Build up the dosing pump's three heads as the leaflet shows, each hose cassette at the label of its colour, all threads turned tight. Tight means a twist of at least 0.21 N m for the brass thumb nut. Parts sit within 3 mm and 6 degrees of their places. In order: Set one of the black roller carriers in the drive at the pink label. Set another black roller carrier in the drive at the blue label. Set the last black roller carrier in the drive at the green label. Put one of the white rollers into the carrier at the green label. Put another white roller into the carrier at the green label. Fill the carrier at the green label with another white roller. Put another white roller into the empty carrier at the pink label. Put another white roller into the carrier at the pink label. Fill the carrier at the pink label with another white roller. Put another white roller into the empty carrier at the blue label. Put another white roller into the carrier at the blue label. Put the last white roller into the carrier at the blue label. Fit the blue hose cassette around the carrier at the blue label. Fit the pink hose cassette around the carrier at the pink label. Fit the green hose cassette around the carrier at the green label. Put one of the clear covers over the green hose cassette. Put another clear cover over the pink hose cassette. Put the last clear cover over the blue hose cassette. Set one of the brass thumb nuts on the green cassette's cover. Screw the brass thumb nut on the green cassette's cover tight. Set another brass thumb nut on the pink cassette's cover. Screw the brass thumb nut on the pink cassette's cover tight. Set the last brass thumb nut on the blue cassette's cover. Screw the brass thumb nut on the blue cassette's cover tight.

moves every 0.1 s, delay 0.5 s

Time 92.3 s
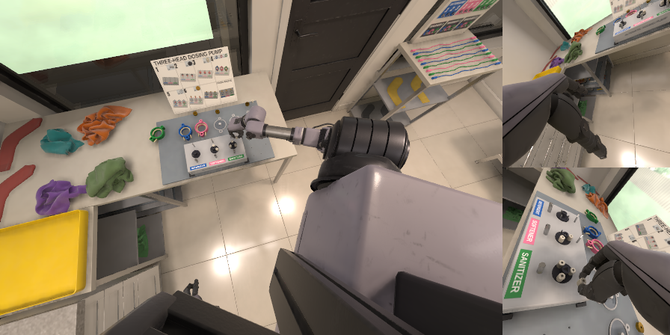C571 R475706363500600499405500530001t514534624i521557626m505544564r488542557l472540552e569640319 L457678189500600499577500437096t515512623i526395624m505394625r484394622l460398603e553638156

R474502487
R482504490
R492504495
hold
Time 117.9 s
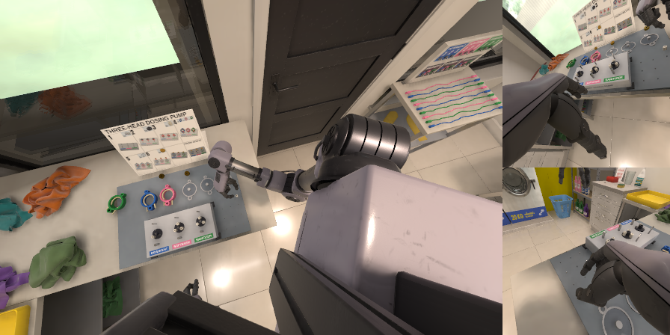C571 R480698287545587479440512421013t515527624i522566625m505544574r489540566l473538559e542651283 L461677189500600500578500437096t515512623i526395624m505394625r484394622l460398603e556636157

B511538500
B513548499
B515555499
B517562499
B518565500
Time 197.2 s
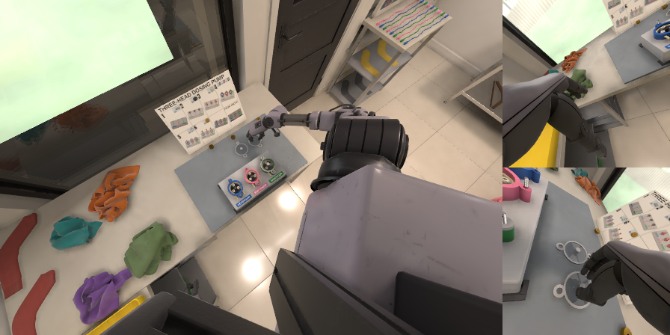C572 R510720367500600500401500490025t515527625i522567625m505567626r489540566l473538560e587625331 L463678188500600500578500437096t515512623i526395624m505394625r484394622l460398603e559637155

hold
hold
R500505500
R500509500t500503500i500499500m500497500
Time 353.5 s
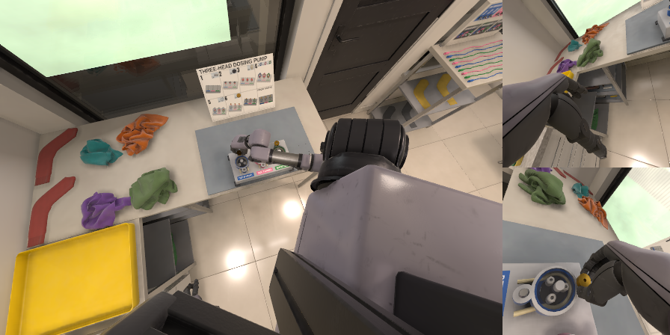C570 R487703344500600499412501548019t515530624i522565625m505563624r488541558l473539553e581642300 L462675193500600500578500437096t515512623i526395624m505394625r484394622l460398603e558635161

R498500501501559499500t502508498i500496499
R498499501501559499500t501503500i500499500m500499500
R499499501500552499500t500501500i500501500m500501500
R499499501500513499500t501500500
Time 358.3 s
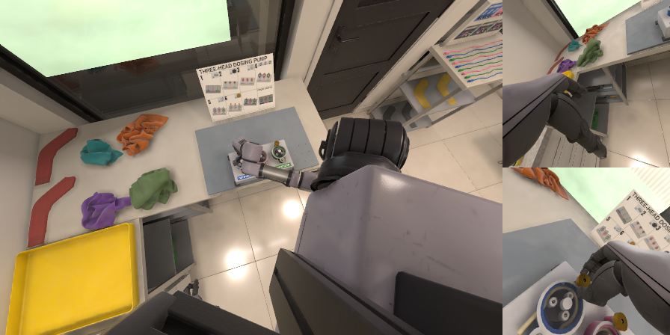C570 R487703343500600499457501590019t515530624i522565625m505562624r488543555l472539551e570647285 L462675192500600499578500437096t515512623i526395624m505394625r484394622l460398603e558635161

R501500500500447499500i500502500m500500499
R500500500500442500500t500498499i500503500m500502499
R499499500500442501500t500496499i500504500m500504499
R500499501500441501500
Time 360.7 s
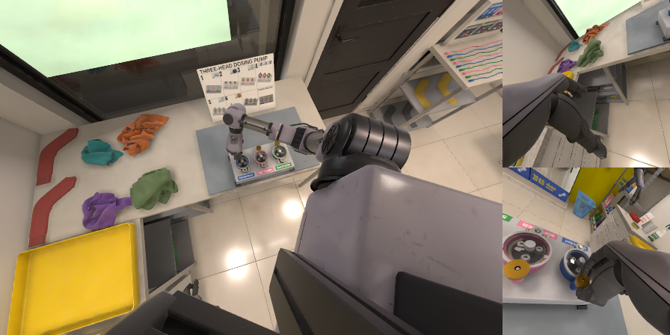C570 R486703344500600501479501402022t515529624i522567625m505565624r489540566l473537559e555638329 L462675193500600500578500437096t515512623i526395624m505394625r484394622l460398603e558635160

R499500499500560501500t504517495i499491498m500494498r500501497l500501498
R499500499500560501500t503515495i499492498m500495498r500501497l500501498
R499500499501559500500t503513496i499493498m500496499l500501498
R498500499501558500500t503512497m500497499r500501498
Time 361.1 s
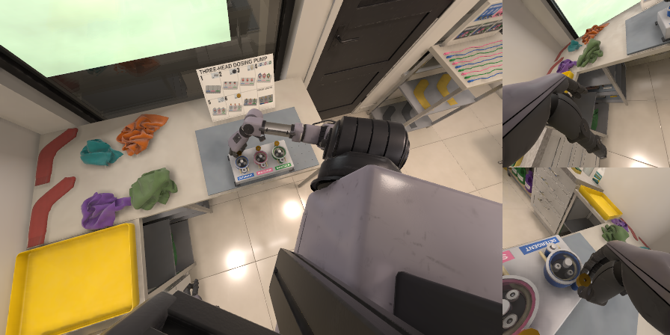C570 R486703344501600500414501450018t513531624i522565625m505562624r489540562l473537555e577633327 L462675193500600500578500437096t515512623i526395624m505394625r484394622l460398603e558635160

R498500499501559500500t503511497i499494498l500501499
R498500500501560500500r500501499
R498500500501560499500l500501499
R498500500501561499500r500501500
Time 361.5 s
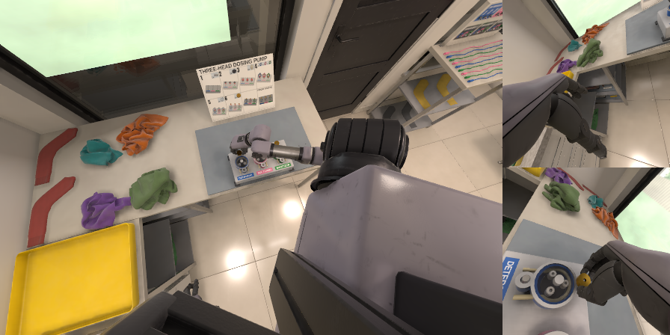C570 R487703344500600499405501530019t514531624i522565625m505563624r488541558l473538553e583640306 L462675192500600500578500437096t515512623i526395624m505394625r484394622l460398603e558635160

R498500501501560499500
R498500501501559499500t502510497i500495499
R498499501501559499500t501504499i500499500m500499500
R499499501501551499500t501500500i500501500m500501500r500499500
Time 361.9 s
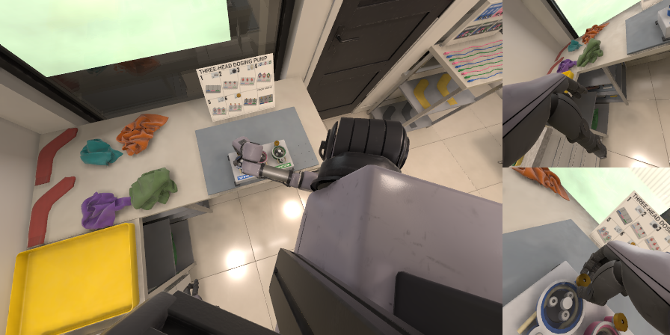C570 R487703343500600499456501590019t515530624i522565625m505563624r488542556l472539551e570647285 L462675192500600499578500437096t515512623i526395624m505394625r484394622l460398603e558635161

R499499501500514499500t501500500i500501500
R500500501500471500500t501500500i500501500m500501500
R501500499500448500500t501500500i500502500
R501500500501443500500t500498500i500504500m500503500
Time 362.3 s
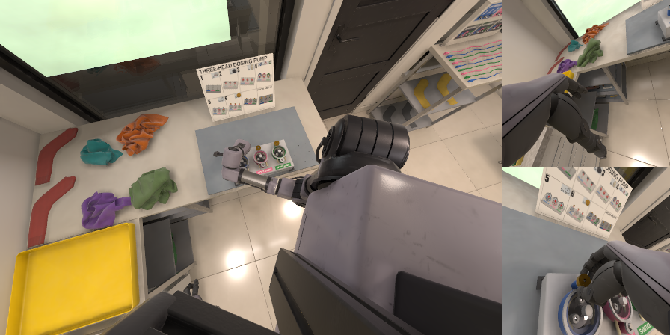C570 R486703343500600499538501592019t514529624i522565625m505562624r488543556l472540551e549650282 L462675192500600499578500437096t515512623i526395624m505394625r484394622l460398603e558635161

R500500501501442500500t500496500i500504500m500505500
R500500500500441500500i500502500
R501500500500441501500t500497500m500501500
R500499500500443501500i500499500
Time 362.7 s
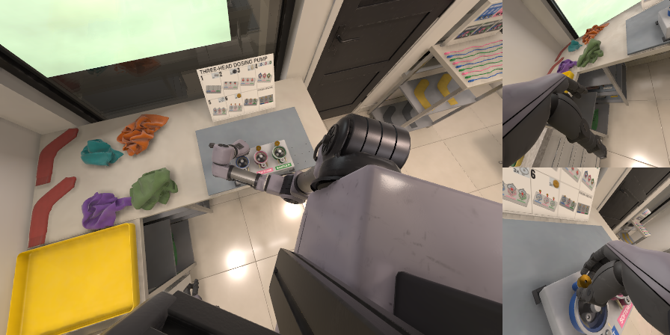C570 R486703343500600500557501582023t515527624i522566625m505564625r488542556l472540551e544650283 L462675193500600500578500437096t515512623i526395624m505394625r484394622l460398603e558635160

R501499500500443501500m500501500r500500501l500499502
R500500500499441501500m500501500r500499503l500499503
R500500501499442501500t500501500i500501500m500502500r500499505l500499504
R500500501499442500500r500499505l500499505
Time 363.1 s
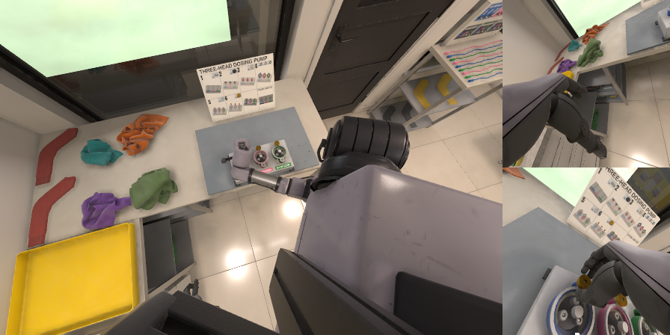C570 R486703343501600500477500597030t515524624i523570625m505569625r488542556l472540551e564649282 L462675193500600500578500437096t515512623i526395624m505394625r484394622l460398603e558635160

R500500500499443500500r500499504
R499499500498443500500r500499504l500499503
R499499500498442500500t500499500
R499499500498442500500t500501500r500500503l500500502
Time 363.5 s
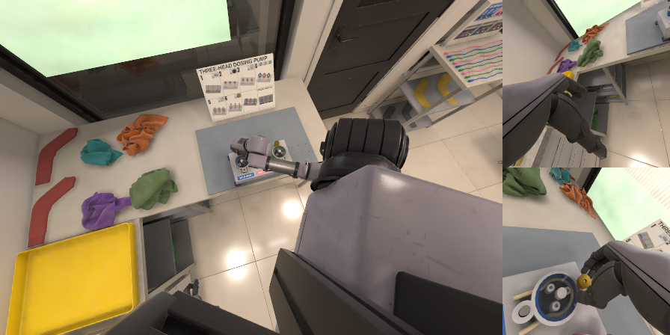C570 R486703343501600501413500549032t515522624i522569625m505569625r488542557l473539552e581643298 L462675193500600500578500437096t515512623i526395624m505394625r484394622l460398603e558635160

R500499499498441500500t500505500i500497500m500496500
R501499500499441499500
R500499500499441499500t500504500i500497500
R499499499499445499500t500504500i500497500m500496500
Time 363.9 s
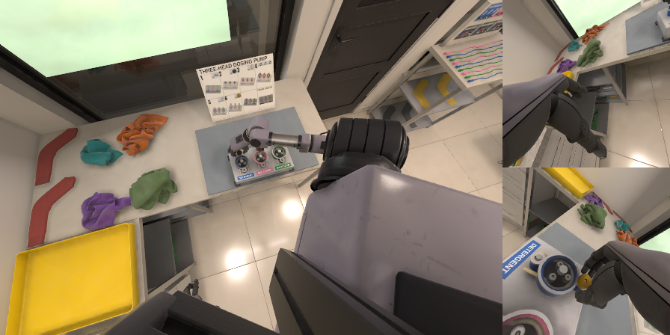C570 R486703343501600502405501468032t515523624i523570625m505571625r489540563l473538557e581634323 L462675193500600500578500437096t515512623i526395624m505394625r484394622l460398603e558635160

R499499499499464499500t500499500i500497500
Ri500497501m500497501
R501500500500498498500t500506499i500499500m500499500
Rt501517495i500495498m500495497r500500497l500500498
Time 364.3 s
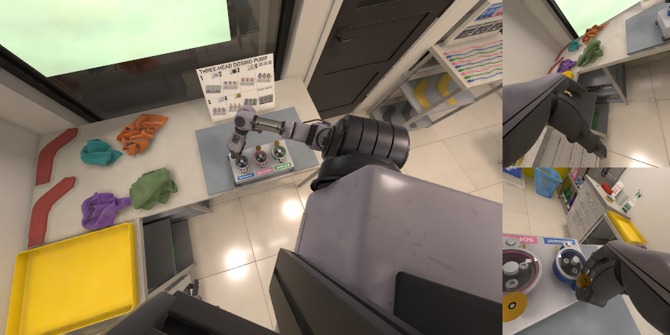C570 R486703344499600501459501409026t515527624i522569625m505568625r489540566l473538559e562636330 L462675193500600500578500437096t515512623i526395624m505394625r484394622l460398603e558635160

R500500500500504499500t502520494i499493497m500494496
R500500500500523500500t502516495m500494498r500500497l500500497
R501500499500544500500t502517495i499492498m500494498r500500497
R501500499500555500500t503518495i499491498r500500497l500500498
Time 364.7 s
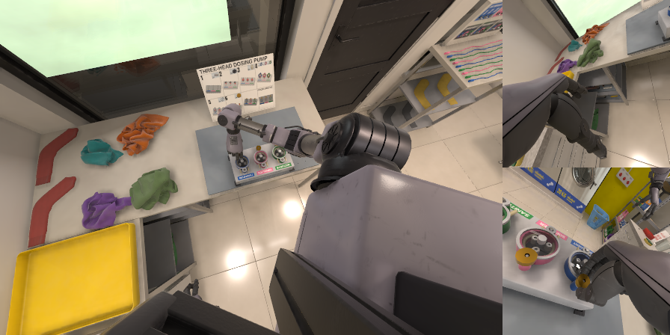C570 R486703343499600499511500401023t515527624i522566625m505564625r489540566l473538559e546640326 L462675193500600500578500437096t515512623i526395624m505394625r484394622l460398603e558635161

R501500499500558500500t503519494i499490497m500493497r500500497l500500498
R500500499500559501500t503518495i499491498m500493498r500501497l500500498
R500500499500559501500t503516495m500494498l500501498
R500500499500558501500t503515496i499492498r500501497l500501498
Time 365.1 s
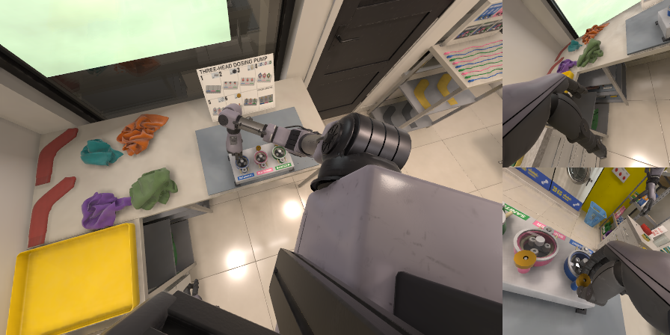C570 R486703344500600500498500400019t515530624i522565625m505563624r489540563l473538557e549639327 L462675193500600500578500437096t515512623i526395624m505394625r484394622l460398603e558635160

R500500498500559501500t503514496i499493498m500495498r500501498l500501498
R499500499500559501500t502512497m500496499l500501498
R499500499501559501500t502512497i500494498m500497499r500501499
R499500499501559500500t502511497r500501499l500501499
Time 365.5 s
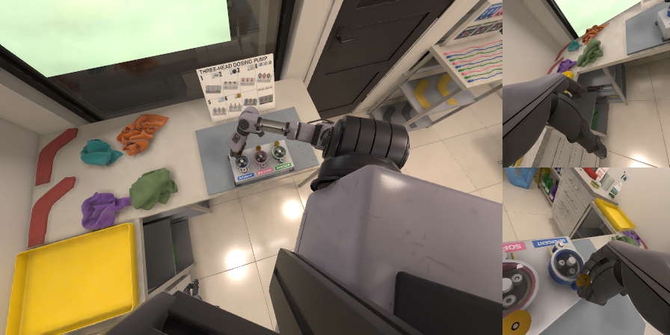C570 R486703344501600501426501433019t514530624i522565625m505563624r489541559l473538554e572634329 L462675193500600500578500437096t515512623i526395624m505394625r484394622l460398603e558635160

R499500499501560500500i500495499m500498499
R499500500502559500500
R498500500502559500500
R498500500501559499500
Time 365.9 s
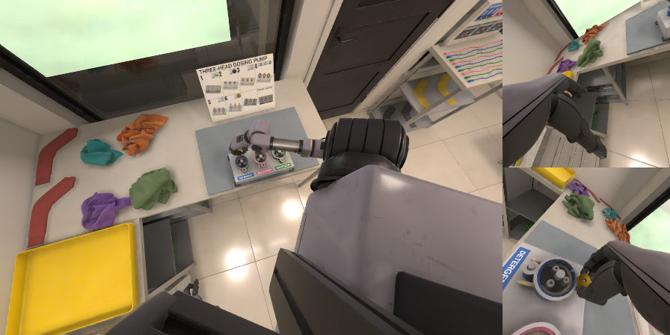C570 R486703344501600499400501509019t515530624i522565625m505563624r488542557l472539552e583638313 L462675193500600500578500437096t515512623i526395624m505394625r484394622l460398603e558635160

R499500501501559499500t502508498i500496499
R499500501501560499500t501503500i500499500m500499500
R499500501501551499500t501500500i500501500m500501500
R499500500501512499500
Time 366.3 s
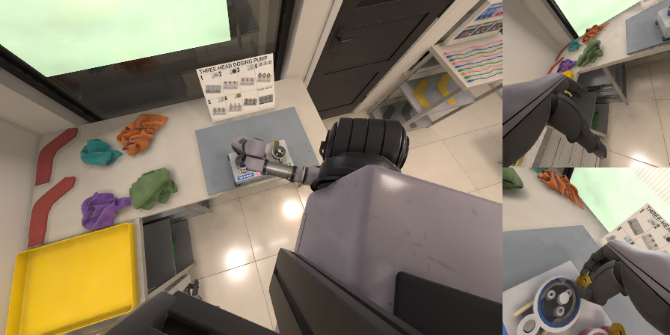C570 R487703343500600499439501580019t514530624i522565625m505563624r488543556l472540551e574646289 L462675192500600499578500437096t515512623i526395624m505394625r484394622l460398603e558635161

R499500500501470499500t503500500i500502500m500501500
R502501500500447499500i500502500m500501500
R501500501500443500500t500498500i500504500m500503500
R501500501500442500500t499495499i500504500m500505500r500499503l500499502
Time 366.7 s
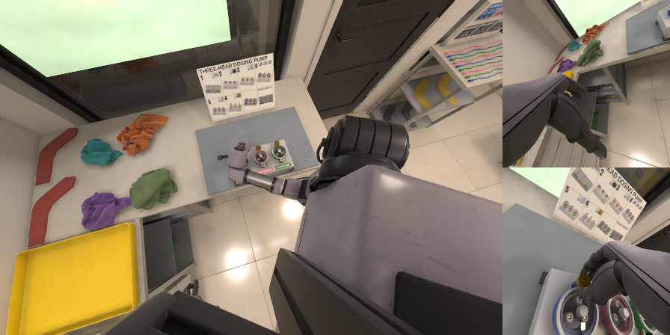C570 R486703343499600499519501598020t513529624i522565625m505563624r488543556l472540551e554650281 L462675192500600499578500437096t515512623i526395624m505394625r484394622l460398603e558635161

R501500500500441501500t499494499r500499505l500499504
R501500500500441501500r500499505l500499504
R500500500500442501500t500498500r500499505l500499505
R500499500500441501500t500500501m500501501r500499505l500499504
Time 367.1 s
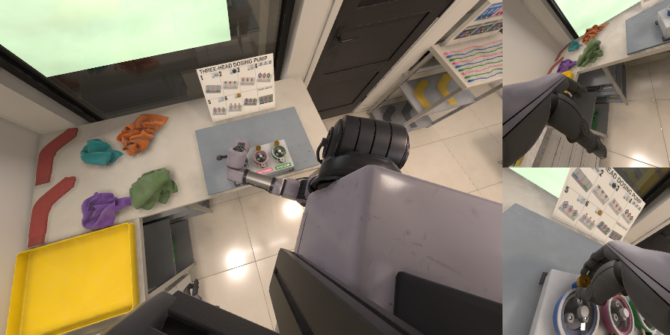C570 R486703343500600500499500600024t515527625i522567625m505565625r488543556l472540551e559649281 L462675192500600500578500437096t515512623i526395624m505394625r484394622l460398603e558635160

R500499500499442501500t500501501r500499504l500499503
R500500501499441500500l500499502
R500500501499441500500
R499499500499442500500r500500501
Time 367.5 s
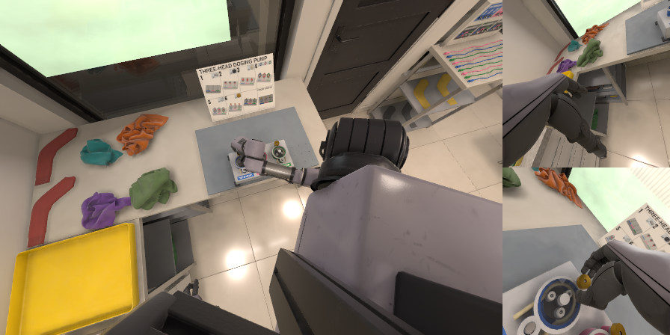C570 R486703343501600500425501567034t515522624i523571625m505570625r488542560l473539554e577645293 L462675193500600500578500437096t515512623i526395624m505394625r484394622l460398603e558635160

R499498500498441500500t500502500i500499500m500498500
R500499498498442500500t500506500i500495500m500494500
R504500495498441499500
R502500498499441499500t500505500i500495500m500494500
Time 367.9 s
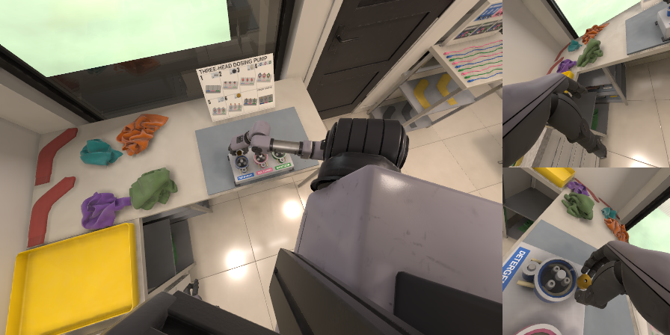C570 R486703343501600501401501489034t515522625i523571625m505571626r489540565l473538559e583636318 L462675193500600500578500437096t515512623i526395624m505394625r484394622l460398603e558635160

R499500501499449499500t500501500i500496500m500494500
R499500500499488499500i500495500m500497500
R501500500500529499500t500507498i500497499m500498498
R504500501500552498500t502521494i499493498m500493496r500500497l500501498
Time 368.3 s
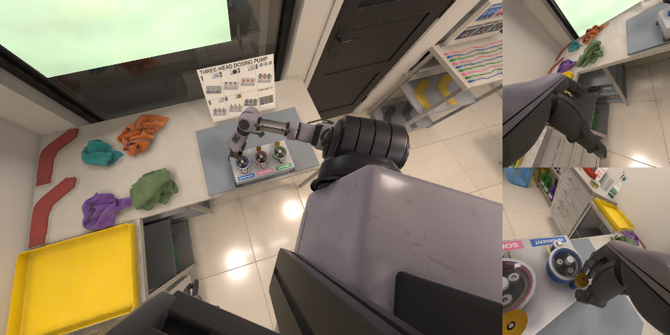C570 R486703344500600501441501419029t515525625i522570625m505568626r489540566l473537559e568635330 L462675193500600500578500437096t515512623i526395624m505394625r484394622l460398603e558635160

R502500500500558499500t504530488i499487495m500487493l500500497
R501500499500559500500t506531488i499485495m500484493r500500497
R501500499500558501500t507531488i499484495m500484493r500500497l500500498
R500500499500559501500r500500497l500500498
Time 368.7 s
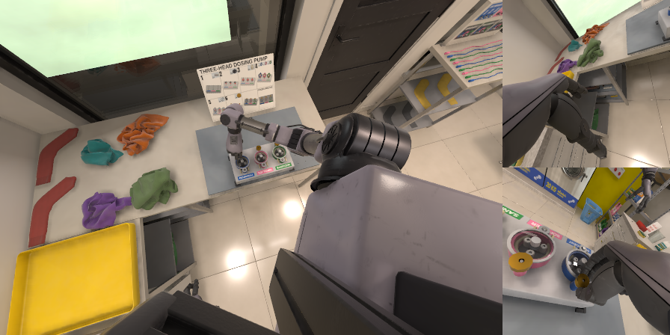C570 R485703343499600499496499400022t515527625i522565626m505562626r489540566l473537559e550639327 L461675192500600499578500437096t515512623i526395624m505394625r484394622l460398603e558635161

R500500499500559501500t510531487r500500497l500500498
R500500499500559501500r500501497l500500498
R500500499501559501500
R499500499501560500500i499484494r500501497l500501498
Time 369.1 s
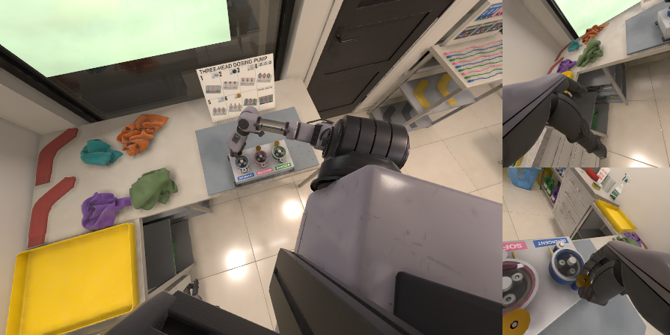C570 R486703344501600501428501431018t511531624i522564625m505562625r489540563l473537557e572634329 L462675193500600500578500437096t515512623i526395624m505394625r484394622l460398603e558635160

R499500499501555500500
R499499499501536501500
R499499499501515501500t512531487r500501499l500501499
hold
